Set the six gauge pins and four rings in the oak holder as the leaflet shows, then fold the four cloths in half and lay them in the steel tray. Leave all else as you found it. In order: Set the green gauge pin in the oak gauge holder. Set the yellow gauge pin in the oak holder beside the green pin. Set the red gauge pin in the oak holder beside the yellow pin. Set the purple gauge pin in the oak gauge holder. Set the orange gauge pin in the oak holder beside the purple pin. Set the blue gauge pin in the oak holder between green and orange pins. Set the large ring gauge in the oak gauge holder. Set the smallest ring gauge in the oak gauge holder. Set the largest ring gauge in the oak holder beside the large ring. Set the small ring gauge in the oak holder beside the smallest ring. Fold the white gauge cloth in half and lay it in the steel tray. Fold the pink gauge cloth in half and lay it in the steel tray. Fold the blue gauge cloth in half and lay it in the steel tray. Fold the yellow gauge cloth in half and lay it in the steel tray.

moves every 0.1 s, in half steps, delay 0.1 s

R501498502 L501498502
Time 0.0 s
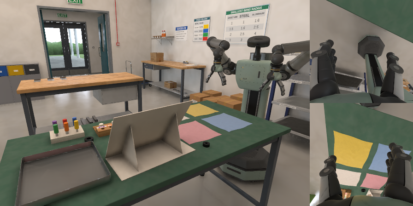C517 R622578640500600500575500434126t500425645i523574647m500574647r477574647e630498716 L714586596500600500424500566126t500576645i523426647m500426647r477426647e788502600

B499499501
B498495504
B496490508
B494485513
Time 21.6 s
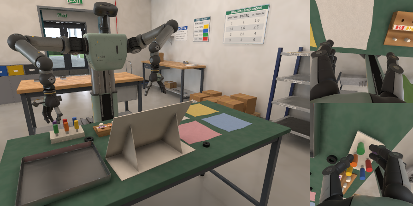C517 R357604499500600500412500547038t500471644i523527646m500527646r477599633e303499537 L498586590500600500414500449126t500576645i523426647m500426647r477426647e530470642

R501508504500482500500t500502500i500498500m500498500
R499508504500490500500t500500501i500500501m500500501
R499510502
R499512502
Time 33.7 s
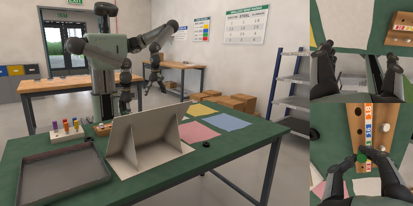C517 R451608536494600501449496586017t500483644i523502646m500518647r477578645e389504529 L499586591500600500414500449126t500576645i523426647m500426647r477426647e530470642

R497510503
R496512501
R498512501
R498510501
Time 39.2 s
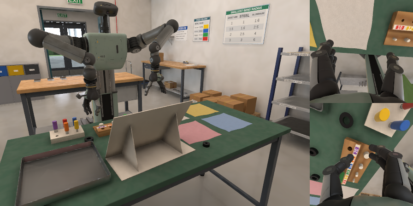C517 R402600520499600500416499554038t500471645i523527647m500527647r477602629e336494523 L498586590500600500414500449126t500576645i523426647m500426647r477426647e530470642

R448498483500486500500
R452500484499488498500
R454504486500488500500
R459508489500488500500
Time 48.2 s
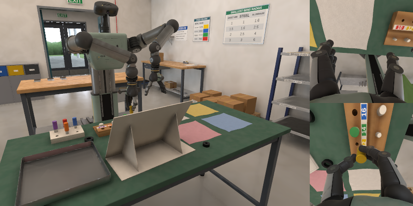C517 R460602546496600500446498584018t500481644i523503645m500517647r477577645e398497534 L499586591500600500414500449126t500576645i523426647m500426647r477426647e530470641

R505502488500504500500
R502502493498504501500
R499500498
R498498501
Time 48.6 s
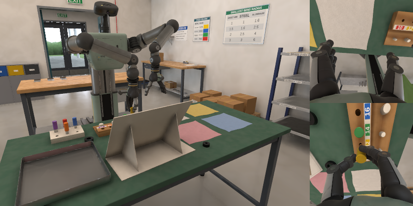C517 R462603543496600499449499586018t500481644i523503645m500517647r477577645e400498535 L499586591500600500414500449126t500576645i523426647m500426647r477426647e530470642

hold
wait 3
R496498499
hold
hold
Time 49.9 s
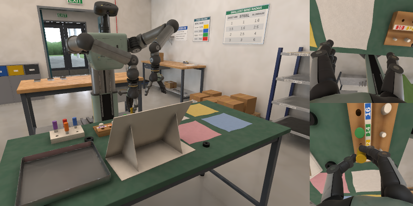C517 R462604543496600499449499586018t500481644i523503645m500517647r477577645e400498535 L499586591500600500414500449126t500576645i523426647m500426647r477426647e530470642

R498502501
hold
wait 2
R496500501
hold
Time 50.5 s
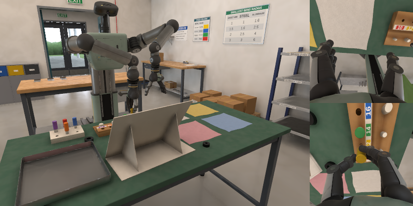C517 R462605543496600499449499586018t500481644i523503645m500517647r477577645e400499535 L499586591500600500414500449126t500576645i523426647m500426647r477426647e530470642

R498500501
R500500500
R498500501
hold
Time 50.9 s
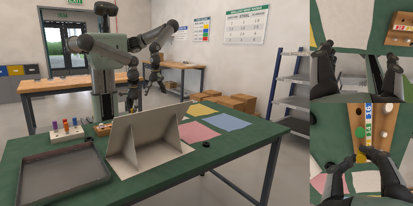C517 R462606543496600499449499586018t500481644i523503645m500517647r477577645e400500535 L499586591500600500414500449126t500576645i523426647m500426647r477426647e530470642

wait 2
R498500501
R499502502
R497504503
R496504501
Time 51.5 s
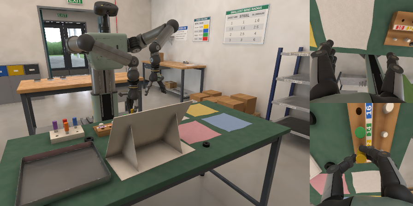C517 R462606543496600499449499586018t500481644i523503645m500517647r477577645e401500535 L499586591500600500414500449126t500576645i523426647m500426647r477426647e530470642

R498504501
R498504501
R498506501t500508498m500486495
R496506501
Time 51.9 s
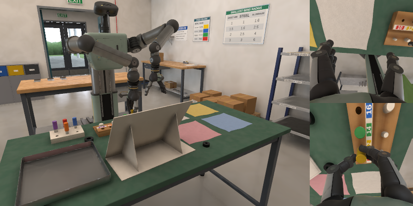C517 R462608543496600499449499586018t500481644i523503645m500517647r477577645e401501535 L499586591500600500414500449126t500576645i523426647m500426647r477426647e530470642

R496506501
R498508501
R498510501
R497510503
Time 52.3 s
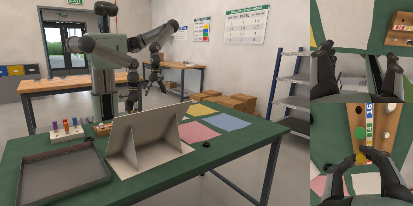C517 R462610543496600499449499586018t500481645i523503645m500516647r477577645e401502535 L499586591500600500414500449126t500576645i523426647m500426647r477426647e530470642

R497510503
R496508501
R496508501
R498506501
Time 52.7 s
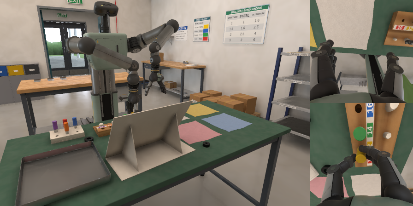C517 R462612543496600499449499586018t500481645i523503645m500516647r477577645e401504536 L499586591500600500414500449126t500576645i523426647m500426647r477426647e530470642

R498502501
R496502501
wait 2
Rt500504499i500499500m500493498
Rt500499500i500500501m500499500
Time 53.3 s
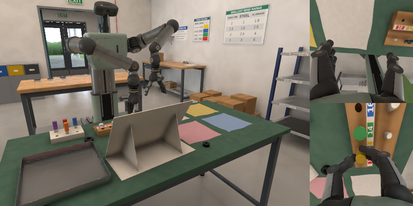C517 R462613543496600499449499586018t500481645i523503645m500517647r477577645e402504536 L499586591500600500414500449126t500576645i523426647m500426647r477426647e530470641

Ri500501500m500501500
hold
Rt500499500i500502500m500501500
Ri500503500m500501500
Rt500495500i500507501m500505500r500502499
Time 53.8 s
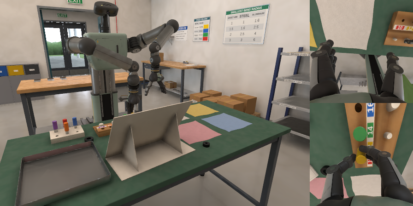C517 R462613543496600499449499586022t500479645i523504645m500519647r477577645e402505536 L499586591500600500414500449126t500576645i523426647m500426647r477426647e530470641

Rt500492500i500515501m500509499r500512494
Rt500490499i500520501m500509499r500514492
Rt500494500m500505500r500514492
Ri500510501r500513491
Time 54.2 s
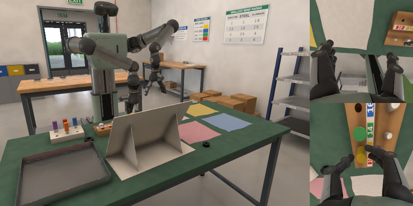C517 R462613543496600499449499586037t500471645i523520646m500527646r477588639e402505536 L499586591500600500414500449126t500576645i523426647m500426647r477426647e530470642

Rt500501500r500511492
Rr500508494
Ri500501500
hold
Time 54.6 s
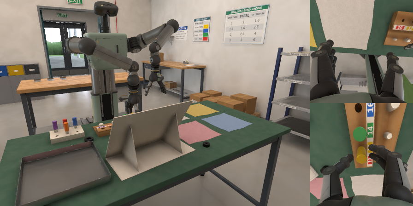C517 R462613543496600499449499586039t500471645i523526647m500528647r477602630e402505536 L499586591500600500414500449126t500576645i523426647m500426647r477426647e530470642

hold
Rr500501499
hold
hold
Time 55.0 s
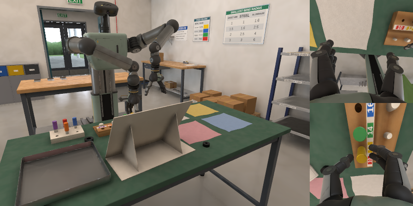C517 R462613543496600499449499586039t500471645i523527647m500528647r477601631e402505536 L499586591500600500414500449126t500576645i523426647m500426647r477426647e530470642

Rr500502498
hold
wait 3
R496494501
R496488501
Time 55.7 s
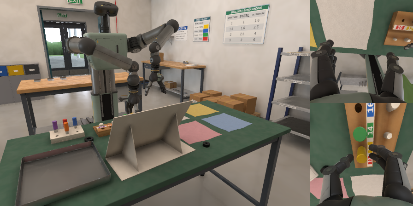C517 R462613543496600499449499586039t500471645i523527647m500528647r477601631e402505536 L499586591500600500414500449126t500576645i523426647m500426647r477426647e530470642

R498480501
R498474501
R496474501
R496476501
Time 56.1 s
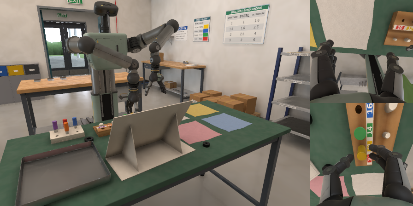C517 R462610543496600499449499586039t500471645i523527647m500528647r477601631e401502535 L499586591500600500414500449126t500576645i523426647m500426647r477426647e530470642

R494478500
R489478499502498499500
R481480497502496499500
R474480495500496500500
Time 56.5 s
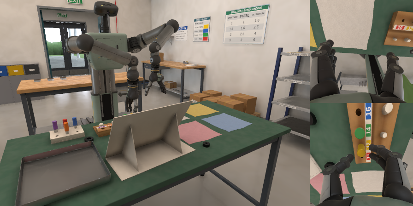C517 R461605543496600499448498585039t500471645i523527647m500528647r477601631e399499534 L499586591500600500414500449126t500576645i523426647m500426647r477426647e530470642

R465482493500494500500
R458484491500492500500
R452488491499492498500e462480484
R447492490499492498500e458484483
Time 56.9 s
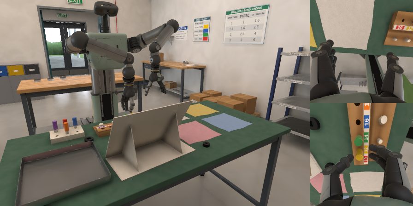C517 R453601541496600499444498583039t500471645i523527647m500528647r477601631e390495530 L499586591500600500414500449126t500576645i523426647m500426647r477426647e530470642

R442494485500490500500
R436498485502488499500
R432498486502486499500
R429498484500486500500
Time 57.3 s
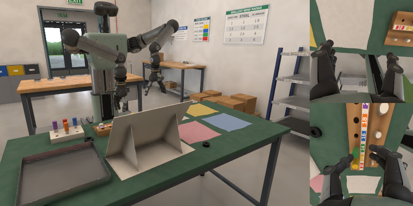C517 R442600538497600499438499578039t500471645i523527647m500528647r477601631e381493526 L499586591500600500414500449126t500576645i523426647m500426647r477426647e530470642

R427498483500488500500
R422500482500486500500
R422498482500486500500e429490491
R420498481500486500500e426490494
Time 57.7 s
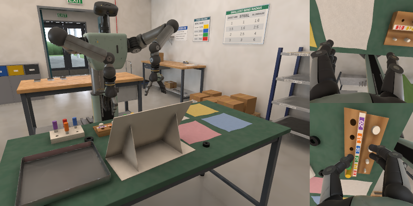C517 R426600534497600499430499571039t500471645i523527647m500528647r477601631e366492523 L498586591500600500414500449126t500576645i523426647m500426647r477426647e530470642

R420498483502486499500e425492498
R418500481500484500500e421494501
R418498481500484500500e416500505
R420498483500486500500e413518508
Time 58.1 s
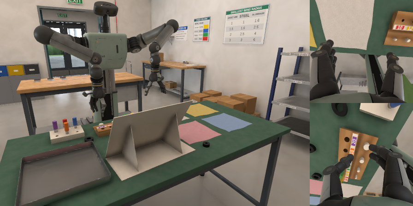C517 R409600530498600499422499563039t500471645i523527647m500528647r477601631e348489522 L498586591500600500414500449126t500576645i523426647m500426647r477426647e530470642

R422498482500486500500
R424498482500486500500
R427498483500486500500
R431498484499486498500e426516525
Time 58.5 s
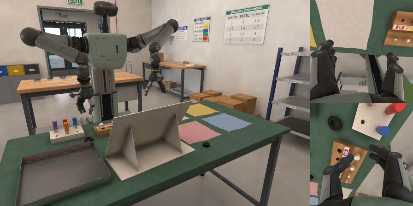C517 R389600525499600500415499553039t500471645i523527647m500528647r477601631e324492527 L498586590500600500414500449126t500576645i523426647m500426647r477426647e530470642

R434500485500488500500e428524526
R436500487500488500500
R440500488498490501500
R447502488498490501500
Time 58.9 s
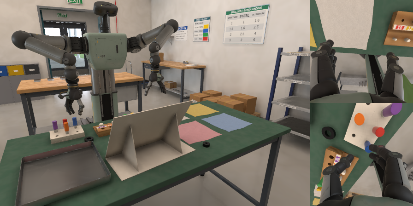C517 R377600522499600500411499545039t500471645i523527647m500528647r477601631e312496532 L498586590500600500414500449126t500576645i523426647m500426647r477426647e530470642

R454508490500492500500
R458512491500492500500
R467514495500494500500
R474514497500496500500
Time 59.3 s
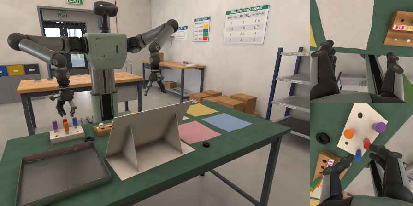C517 R366602520500600500408500539039t500471645i523527647m500528647r477601631e303498537 L498586590500600500414500449126t500576645i523426647m500426647r477426647e530470642

R481516497500496500500
R489516499e498514501
R496514501e501514498
R499516502
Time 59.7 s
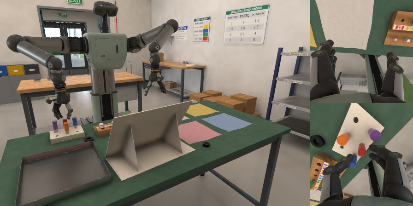C517 R362606519500600500407500536039t500471645i523527647m500528647r477601631e300501539 L498586590500600500414500449126t500576645i523426647m500426647r477426647e530470641

R501518502
R501518502
R501518502
R501516504
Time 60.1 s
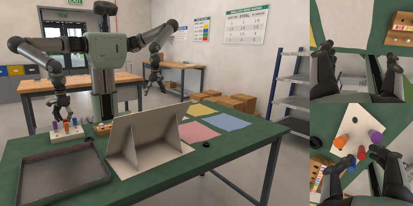C517 R361610518500600500407500536039t500471645i523527647m500528647r477601631e301503539 L498586590500600500414500449126t500576645i523426647m500426647r477426647e530470641

R499510504e502512499
R501506502e502512499
hold
hold
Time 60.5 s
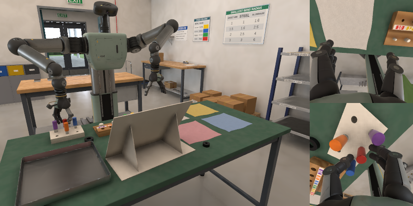C517 R361613519500600500407500536039t500471645i523527647m500528647r477601631e301505539 L498586590500600500414500449126t500576645i523426647m500426647r477426647e530470641

hold
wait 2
R501498504
R503498503
hold
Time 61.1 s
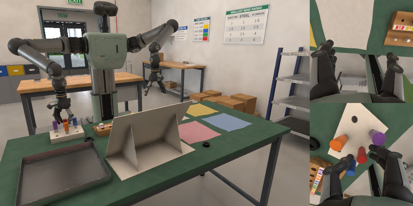C517 R362613519500600500407500536039t500471645i523527647m500528647r477601631e301505538 L498586590500600500414500449126t500576645i523426647m500426647r477426647e530470641

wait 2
Rt500503500i500496500m500496500r500502498
Rt500505500i500495500m500495500
Rt500505500i500495500m500495500
Rt500505500i500495500m500495500
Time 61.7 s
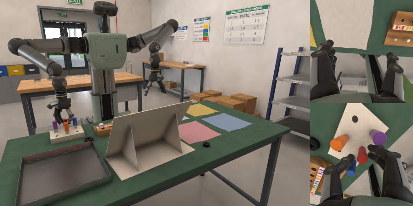C517 R362613519500600500407500536032t500474645i523523647m500524647r477600631e301505538 L498586590500600500414500449126t500576645i523426647m500426647r477426647e530470641

Rt500505500i500495500m500495500
Rt500505500i500495500m500495500
Rt500505500i500495500m500495500
Rt500505500i500495500m500495500
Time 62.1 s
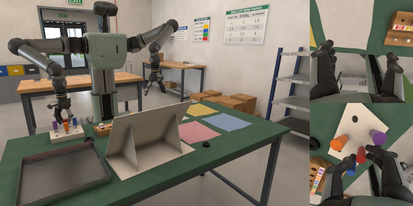C517 R362613519500600500407500536022t500479645i523518647m500519647r477600631e301505538 L498586590500600500414500449126t500576645i523426647m500426647r477426647e530470641

Rt500499500i500495500m500499500
Rt500499500i500495500
Ri500495500
Ri500495500
